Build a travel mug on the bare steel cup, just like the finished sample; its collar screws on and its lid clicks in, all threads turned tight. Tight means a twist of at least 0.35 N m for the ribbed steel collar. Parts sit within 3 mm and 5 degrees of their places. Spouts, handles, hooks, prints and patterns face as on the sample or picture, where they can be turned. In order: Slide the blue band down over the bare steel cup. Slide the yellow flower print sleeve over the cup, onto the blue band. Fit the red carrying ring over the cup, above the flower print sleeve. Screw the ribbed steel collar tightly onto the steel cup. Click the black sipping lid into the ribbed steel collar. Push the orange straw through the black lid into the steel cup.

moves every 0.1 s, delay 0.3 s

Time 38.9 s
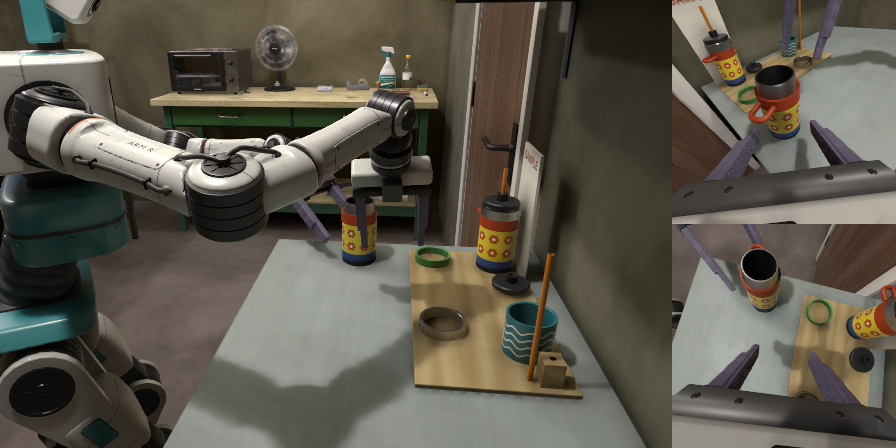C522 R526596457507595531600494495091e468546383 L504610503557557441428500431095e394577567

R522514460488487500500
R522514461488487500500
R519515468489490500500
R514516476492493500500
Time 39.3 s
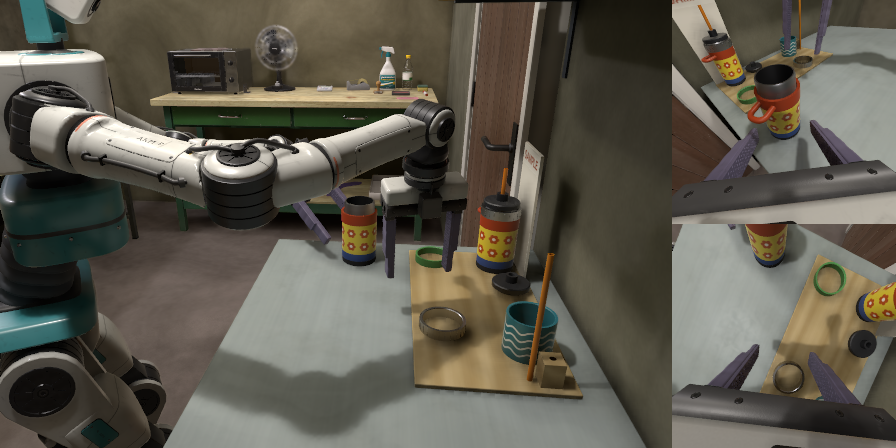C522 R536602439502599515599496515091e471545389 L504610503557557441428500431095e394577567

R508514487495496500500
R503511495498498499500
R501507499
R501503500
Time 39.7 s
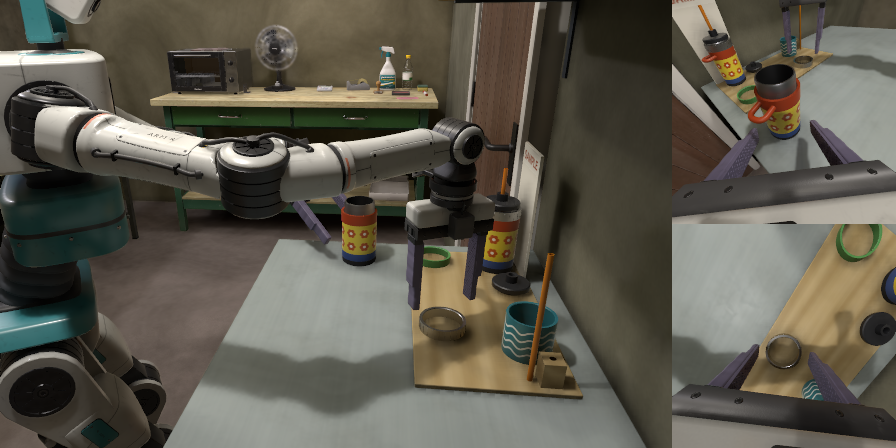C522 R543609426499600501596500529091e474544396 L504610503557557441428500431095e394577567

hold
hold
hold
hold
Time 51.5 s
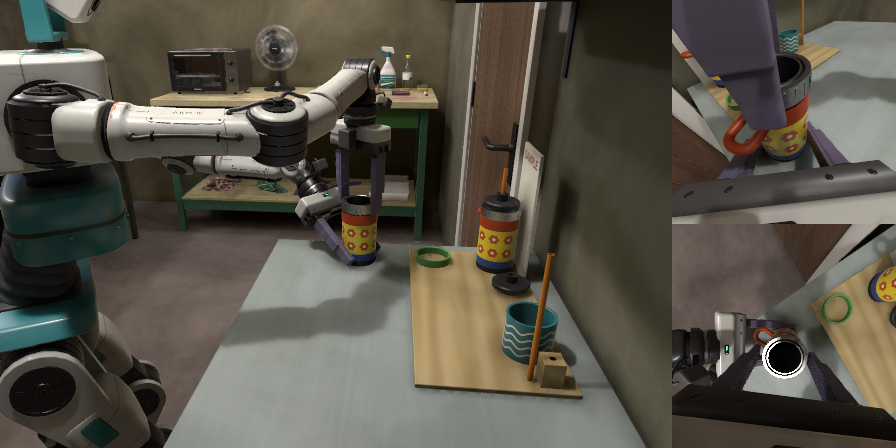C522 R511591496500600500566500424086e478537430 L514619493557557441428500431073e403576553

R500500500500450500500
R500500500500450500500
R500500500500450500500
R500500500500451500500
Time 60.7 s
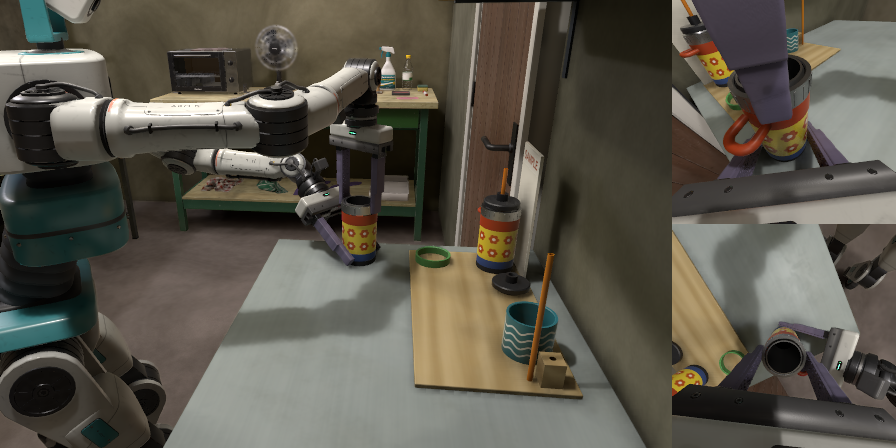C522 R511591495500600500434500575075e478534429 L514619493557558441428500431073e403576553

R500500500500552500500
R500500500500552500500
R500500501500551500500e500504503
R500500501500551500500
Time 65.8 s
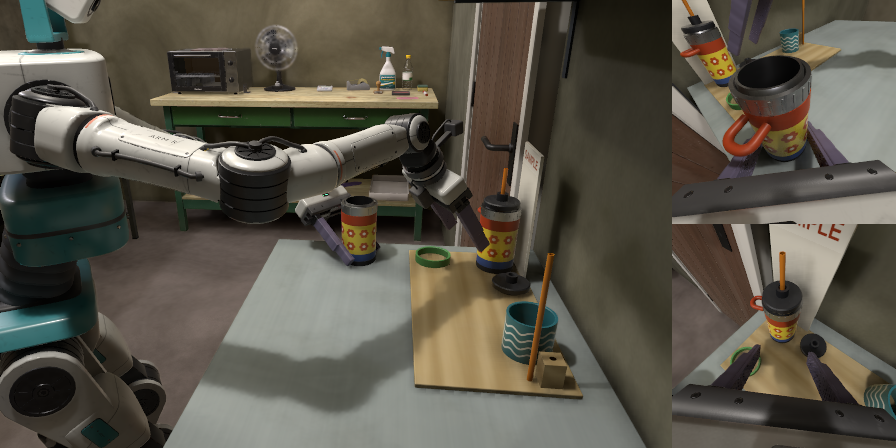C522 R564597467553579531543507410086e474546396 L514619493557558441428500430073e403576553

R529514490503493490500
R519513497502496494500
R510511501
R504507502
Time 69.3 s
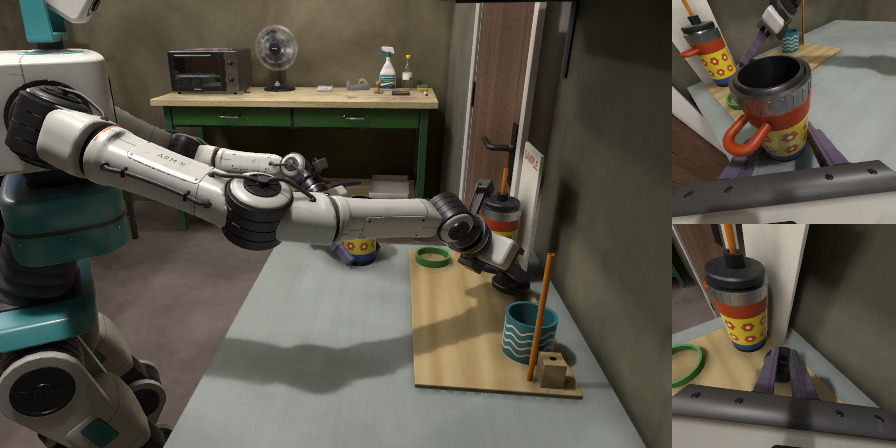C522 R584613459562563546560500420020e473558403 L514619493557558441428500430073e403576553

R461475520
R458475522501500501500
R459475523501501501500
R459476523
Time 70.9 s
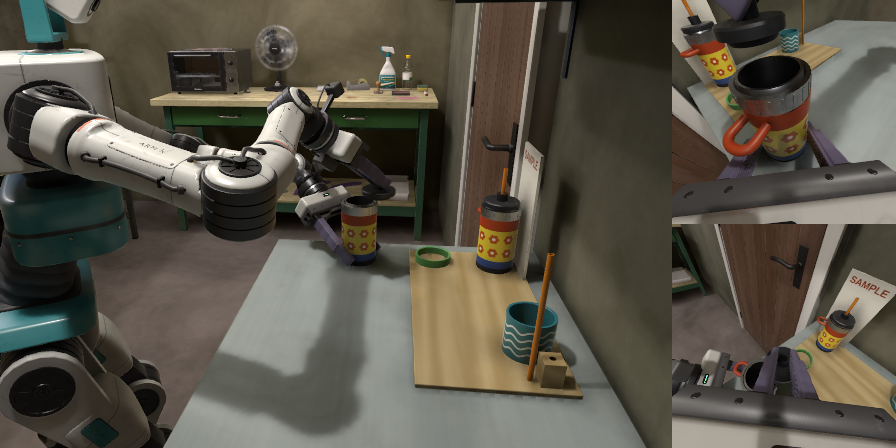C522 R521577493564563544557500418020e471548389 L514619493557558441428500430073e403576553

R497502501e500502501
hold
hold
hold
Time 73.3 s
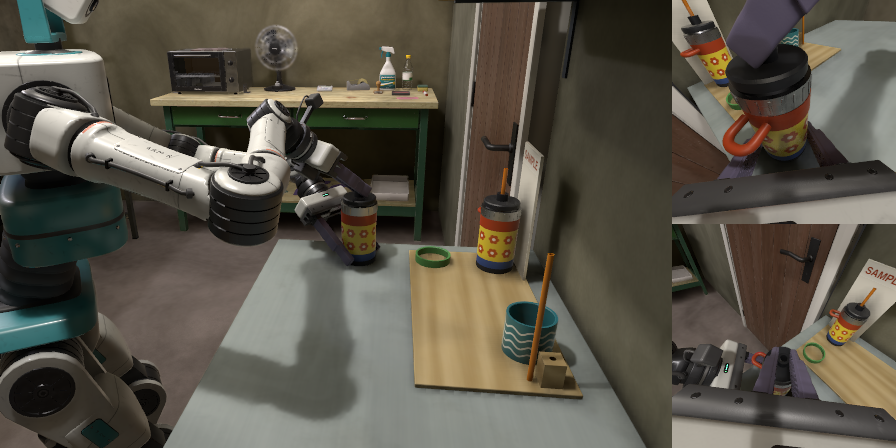C522 R514582497565562544556500417020e471552393 L514619493557558442428500430073e403576553

R499500500500500501500
R499499500
hold
hold
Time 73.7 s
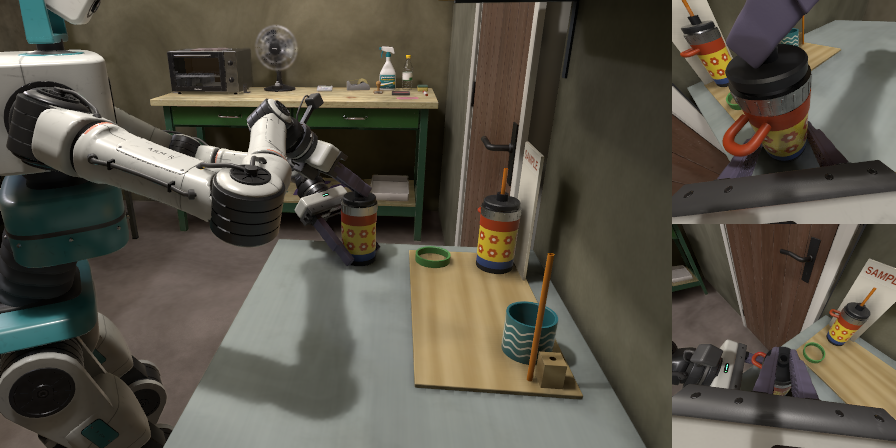C522 R514582497565563544556500417020e471552393 L514619493557558441428500430073e403577553

R499499501500500501512 L501500500500500500522
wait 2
L500500499
R500500499500500500500
hold
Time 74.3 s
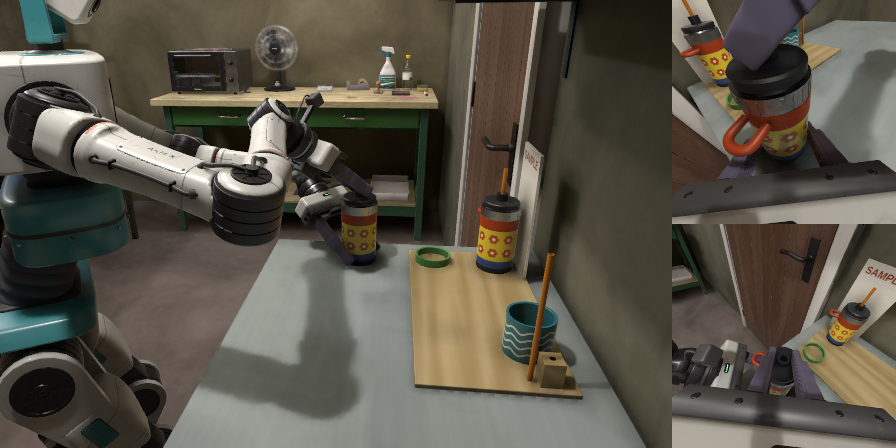C522 R514582497564563544556500417032e471552394 L514619493557558441428500430074e403577553

hold
hold
R497496498500500500497e500495496 L497497504
R493492493 L493494508
R491488484500502500500 L488489512
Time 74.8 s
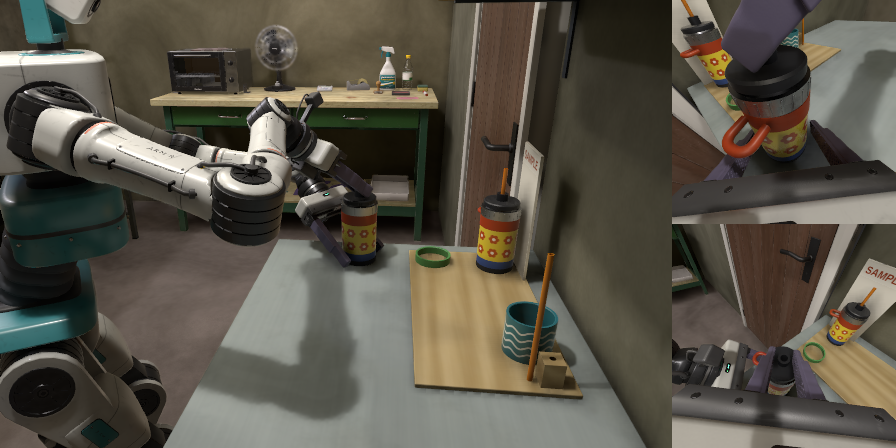C522 R514582497564563544556500417032e471552393 L514619493557558441428500430095e403576553

R494487474500504500500 L485485515
R507490463500507499500 L483482517
R520495454500510499500 L483481517
R525499450500511499500 L485480516
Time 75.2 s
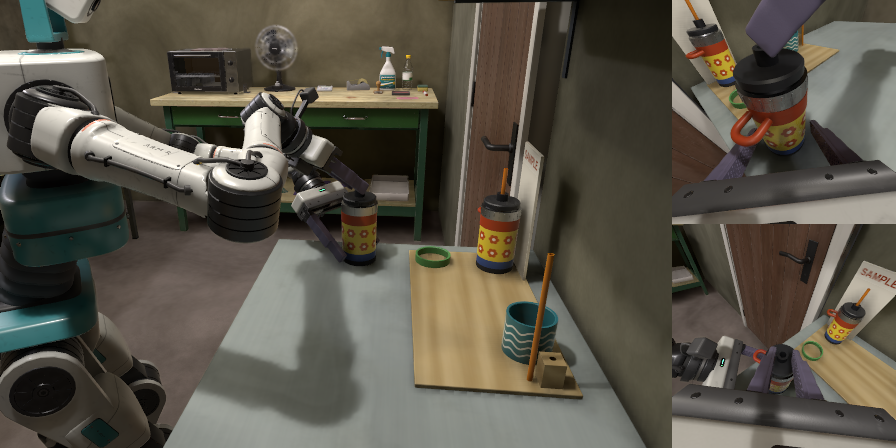C522 R511580495564563544556500417029e471550390 L512617495557558441428500430095e401577558

R525499450500511499500 L486479515
R525498450500511499500 L487477514
R525498450500511499500 L488476513499500500500e490497514
R524499450500512498500e481488477 L489475512
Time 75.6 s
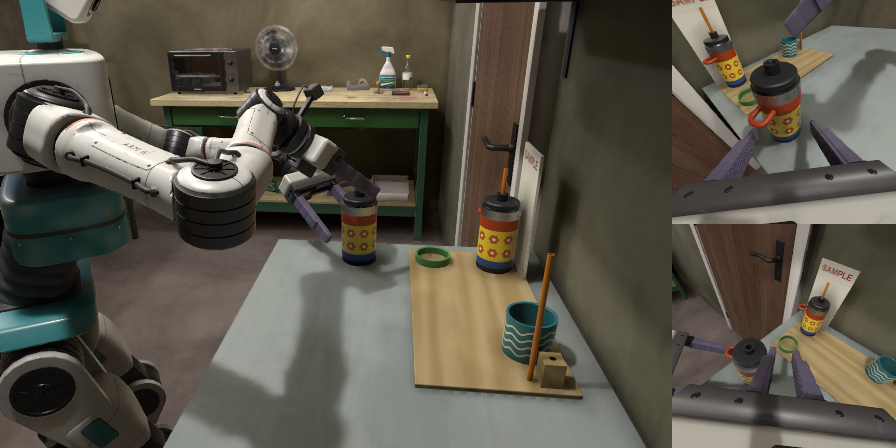C522 R518576474571562534544500410029e464546377 L504608504557558442428500430095e394576568

R524499450500512498500e482487480 L489475511
R525498450500511499500 L489474511499501499500
R524498450500511499500 L489476510
R524498450500512499500 L492481508
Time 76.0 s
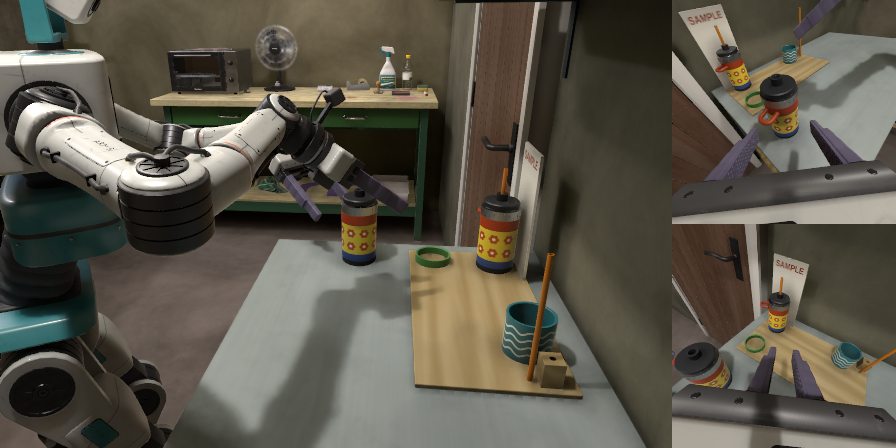C522 R528575452577560522528499404029e456541366 L498597510557557441429500430095e390573575

R524498449500512499500 L495488505
R524499449500511498500 L498495503
R524499450500511498500 L500498501
R524498450500512499500 L500499500
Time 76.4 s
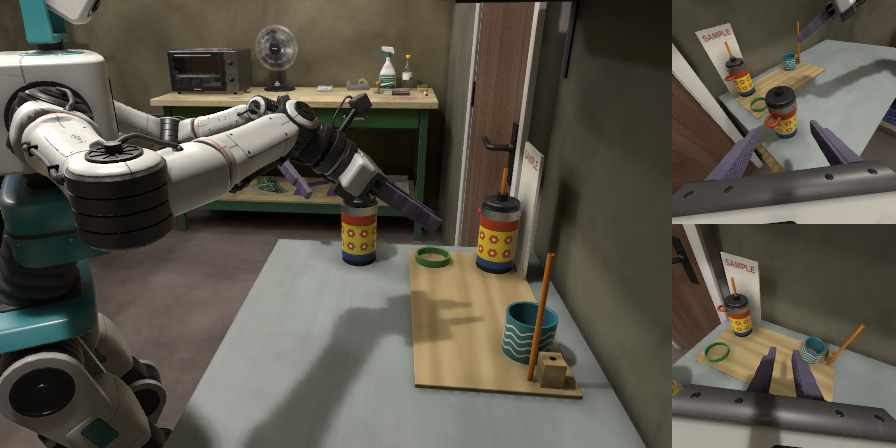C522 R539574430581559508511499401029e448537359 L493587514558556441428500431095e387570580

R523498452500511499500
R523500462500508499500
R523502473500506499500
R519502485
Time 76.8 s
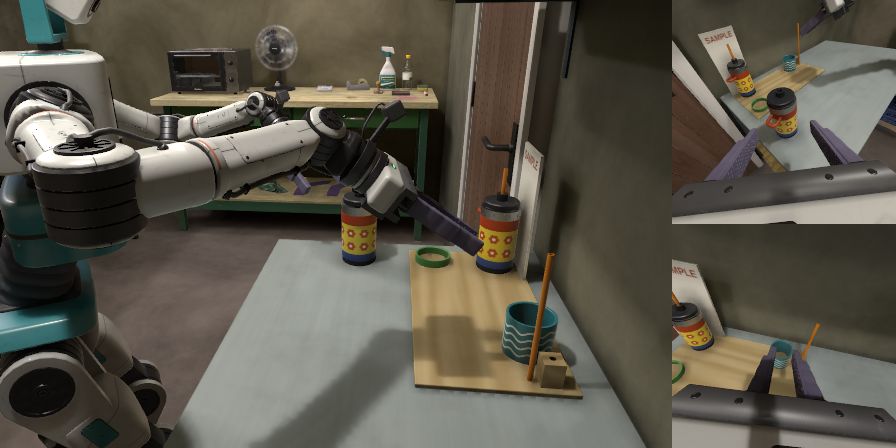C522 R550573407582557494493500400029e444535356 L493585515558556441428500431095e387569581

R514502494
R507501498
R503500499
hold
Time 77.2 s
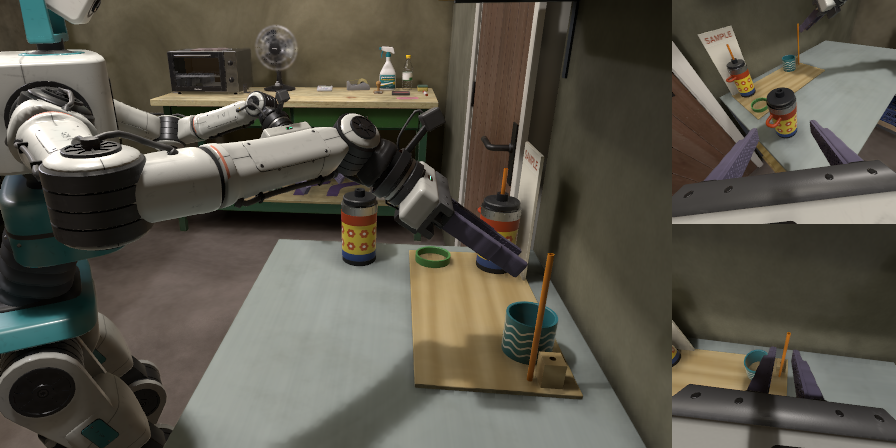C522 R559574394582556487484500401029e445536357 L493585515557556440428500431095e387569581

hold
hold
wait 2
R505501499
R510503498
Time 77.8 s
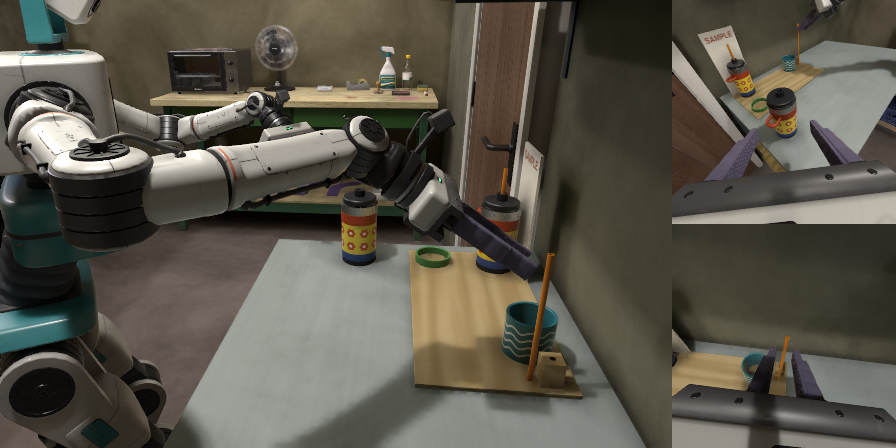C522 R561574394582556487484500401029e446537357 L493585515557556440428500431095e387569581

R515504497
R517504496
R515504497
R511503498
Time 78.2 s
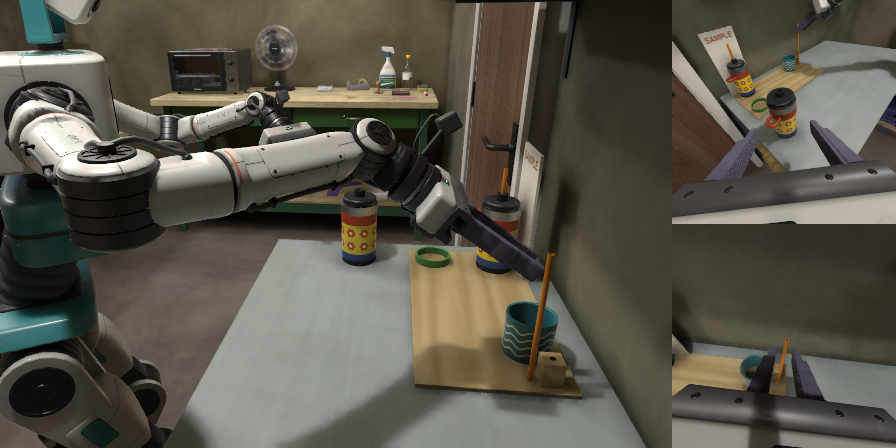C522 R564575393582556487484500401029e448537358 L493585515557556440428500431095e387569581

R506501499
hold
hold
R499500500500501500478
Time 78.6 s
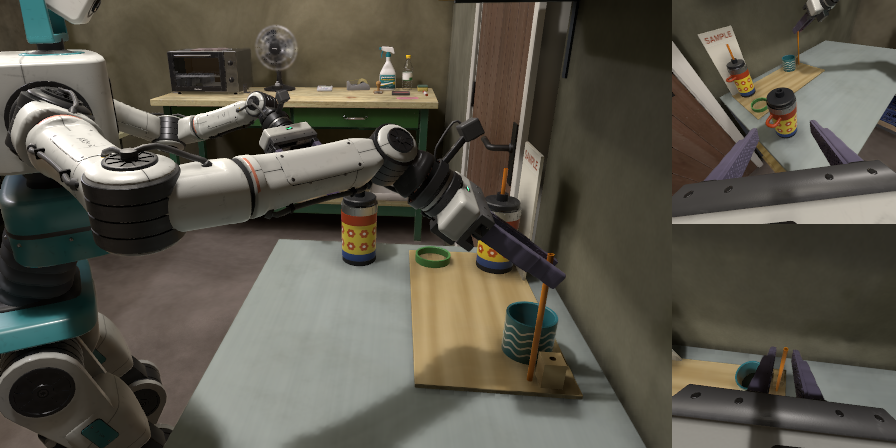C522 R570577392582556487484500401029e451540361 L493585515557556440428500431095e387569581

hold
R500500500
hold
hold
hold
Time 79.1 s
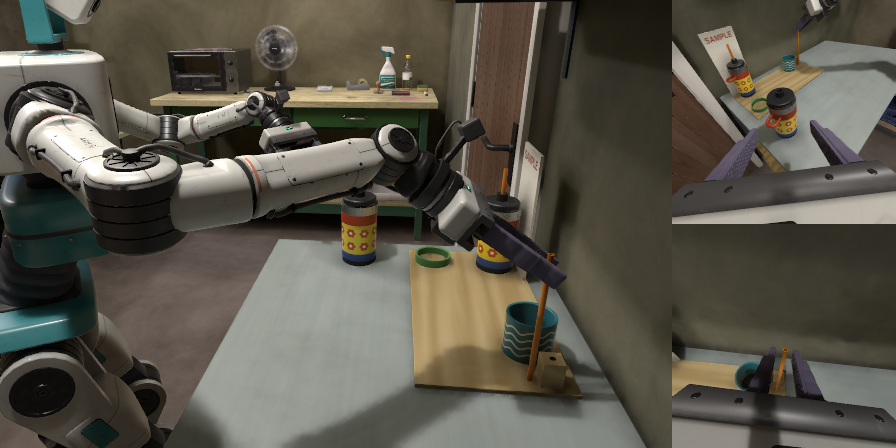C522 R570576392582556486483500401029e452540362 L493585515557556440428500431095e387569581

hold
hold
R500494500
R500486500
R499475502500499500500
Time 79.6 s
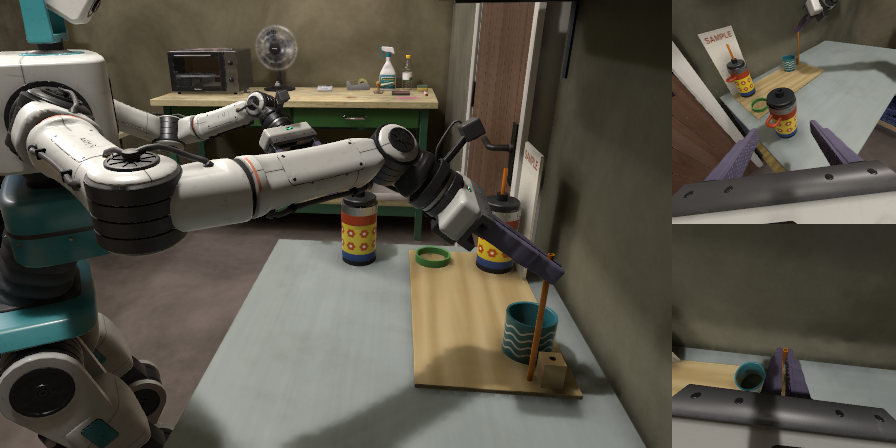C522 R570576392582556486483500401007e452540362 L493585515557556440428500431095e387569581

R496469507500498500500
R489471521500496500500e500492499
R482477535500493500500
R478481543500491500500
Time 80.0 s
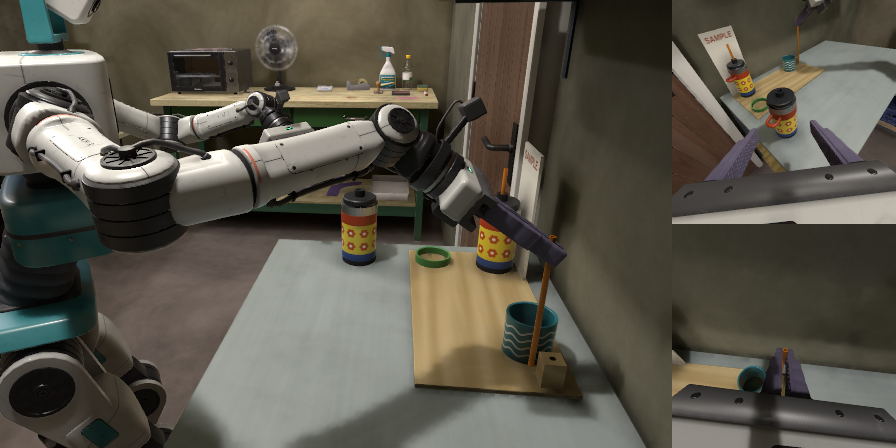C522 R570569393582556487485500401007e452539362 L493585515557556440428500431095e387569581

R476484546500490500500
R476485547500490500500
R475485547500490500500
R475485548500490500500
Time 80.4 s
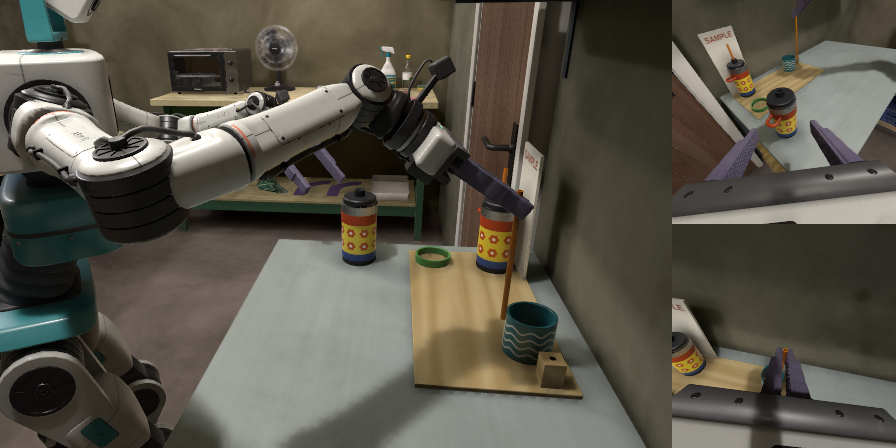C522 R562559408583556497496500400007e452536361 L493585515557556440428500431095e387569580

R475485548500490500500
R475485547500490500500
R475485547500489500500e513497513
R475485547500489500500
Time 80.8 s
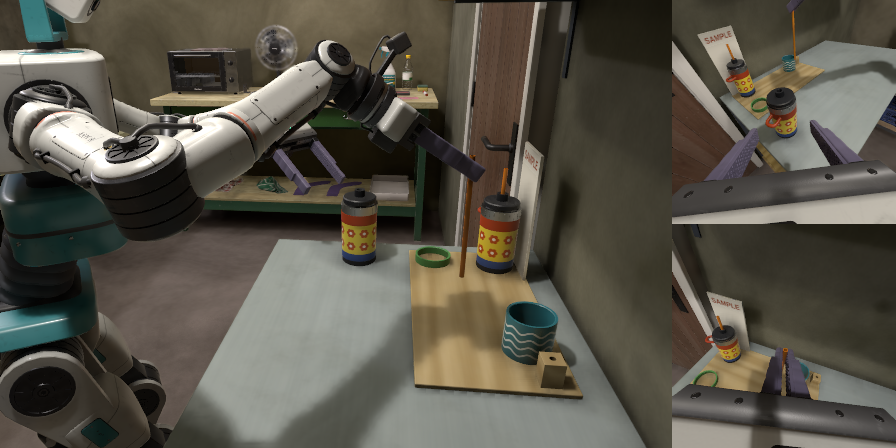C522 R550552429582556509511500401007e454537364 L493585515557556440428500431095e387569580

R475484547501490500500
R475485547501490501500
R475485547500490501500
R474485547500490500500
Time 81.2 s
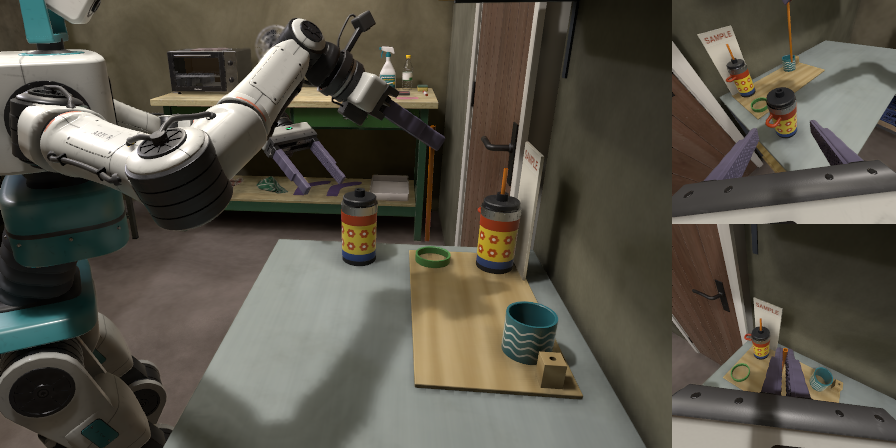C522 R539545450580556522526500404007e460536370 L493585515557556440428500431095e387569580

R474485547500490500500
R474486546500490500500e516492529
R475487546500490500500e513491529
R476493544500491500500
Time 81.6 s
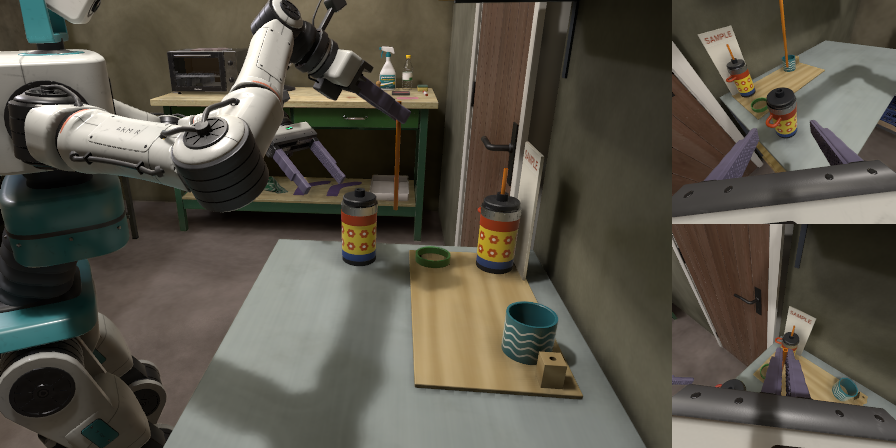C522 R528538471576556534541500409007e468535381 L493585515557556440428500431095e387569581

R479499539500492500500
R486503526501494500500
R492504514
R496504506500499500500
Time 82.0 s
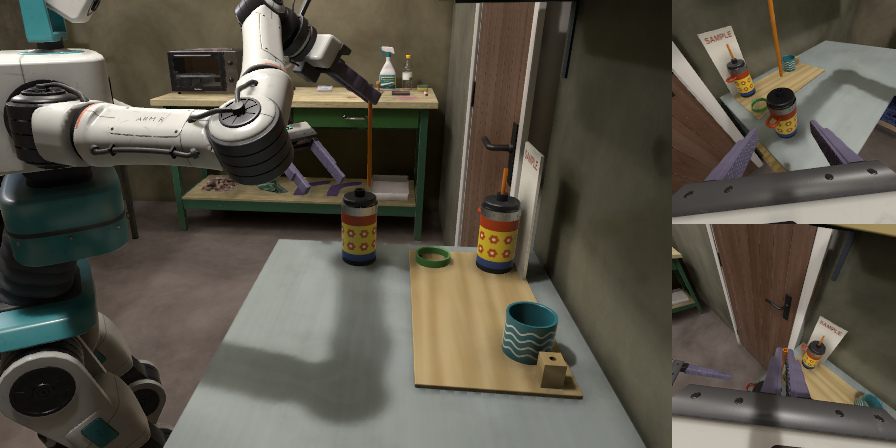C522 R517534491570556544553500415007e474532394 L493585515557556440428500431095e387569580

hold
hold
R500500500
hold
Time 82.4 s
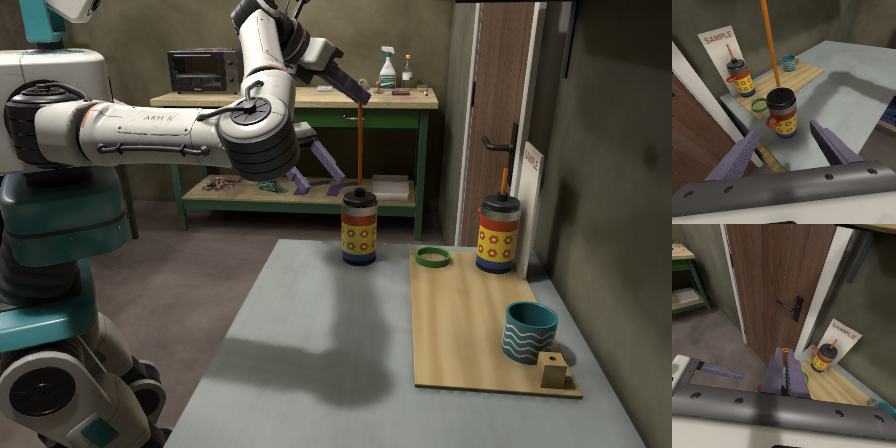C522 R514535497568556547556500417007e476533400 L493585515557556440428500431095e387569580

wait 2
R500503500
R500507500
R500510500
R500512500
R500518500
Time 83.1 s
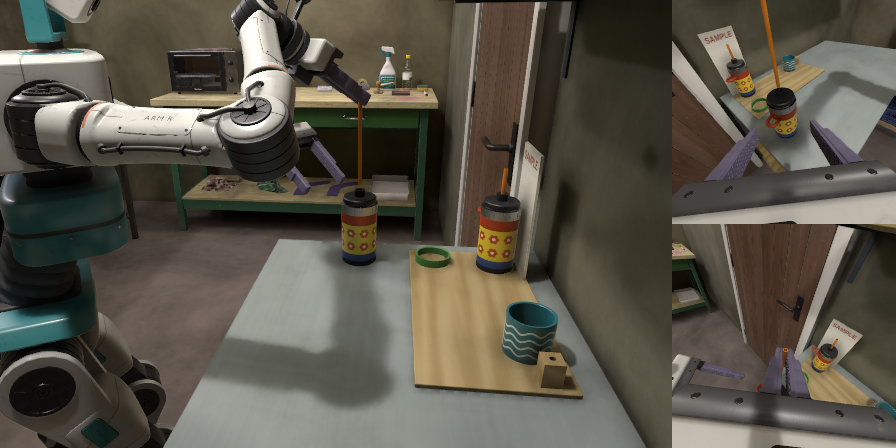C522 R514536497568556547556500417007e476533400 L493585515557556440428500431095e387569580

R500524500
R500534500
R500541500
R500545500
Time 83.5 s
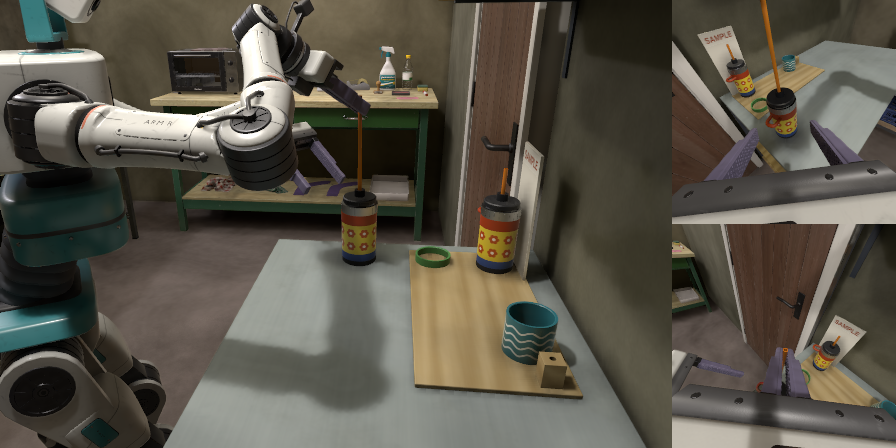C522 R514540497569556547556500417007e475536398 L493585515557556440428500431095e387569580

R500545500e495515492
R500542500
R500538500
R499531499
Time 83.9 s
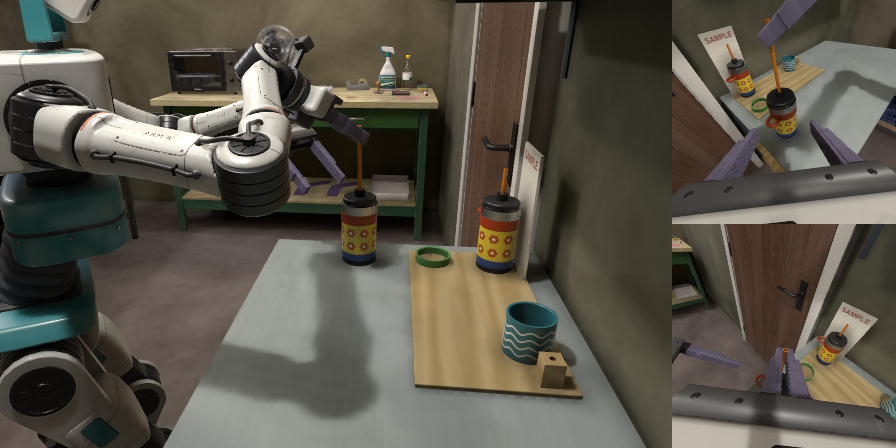C522 R514557497569555547556500417007e473544395 L493585515557556440428500431095e387569580

R499522500
R500516500
R500512500
R499507500
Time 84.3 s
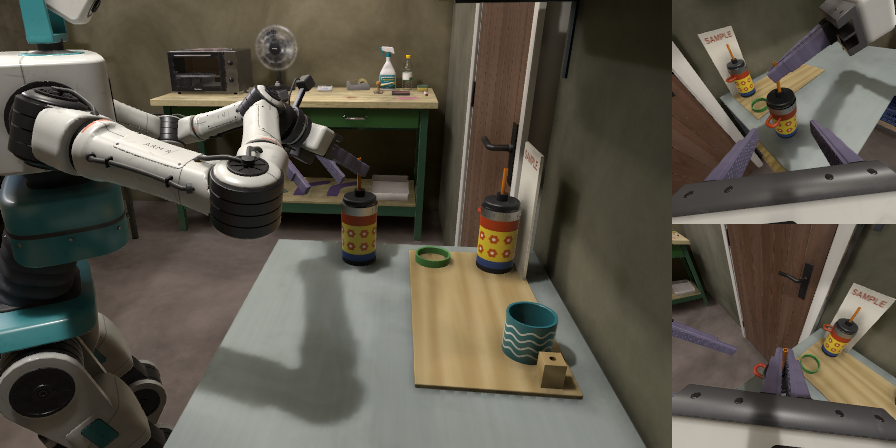C522 R514573497569555547556500417007e471550392 L493585515557556440428500431095e387569581

R500505500
R500503500
R500501500
R499500500
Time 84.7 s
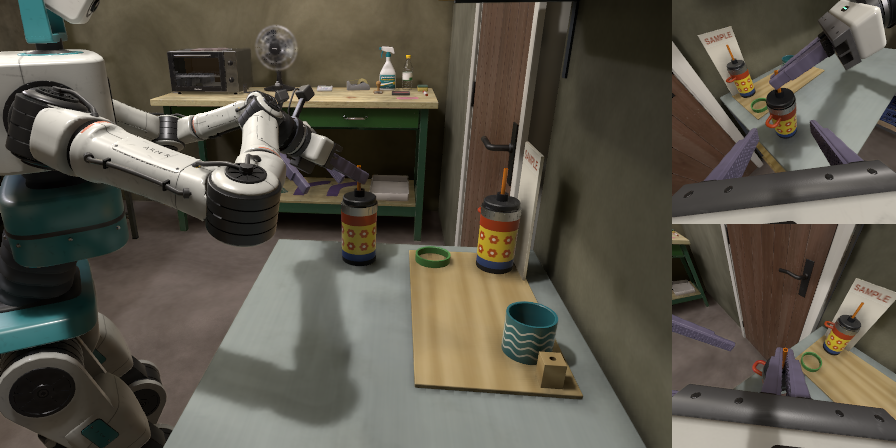C522 R514576497569555547556500417007e471551391 L493585515558556440428500431095e387569581

hold
hold
hold
R500500500500500501523
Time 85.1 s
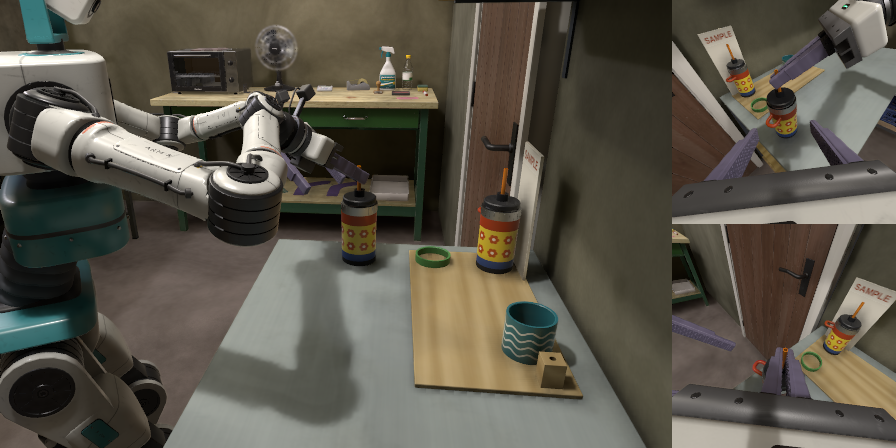C522 R514576497569555547556500417007e471551392 L493585515557556440428500431095e387569581

hold
R500500500500500500500
hold
hold
hold
